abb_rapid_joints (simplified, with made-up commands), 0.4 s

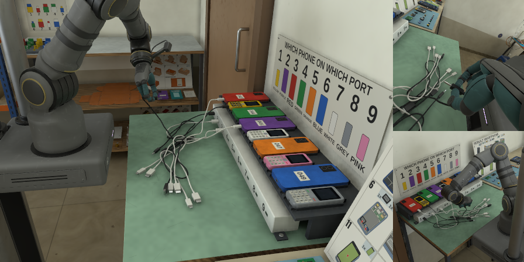R joints 27 36 85 125 130 -101 25, 306 105 141, 34 -15 -93, -41 -91 0, 0, tips 15 29 91, 16 46 92, 6 38 53. Torso joints 565. Base. Camera 297 -776 502, 14 88 -46, 99 -15 1
MoveAbsJ [27.1,35.8,85.3,125.2,130.4,-101.2,24.7], v10, fine, tool0;
g_MoveTo 0.0;
Set_thumb [15.3,29.3,90.7];
Set_index [16.2,45.6,92.2];
Set_middle [5.7,37.7,53.3];
Set_torso [565.0];
Set_base [0.0,0.0,0.0];

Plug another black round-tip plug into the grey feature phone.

MoveAbsJ [14.5,39.8,78.4,123.1,124.9,-99.8,24.4], v150, fine, tool0;
Set_thumb [15.4,34.2,88.7];
Set_index [16.7,40.8,89.5];
Set_middle [5.7,37.7,53.4];
Set_base [0.0,0.1,0.0];
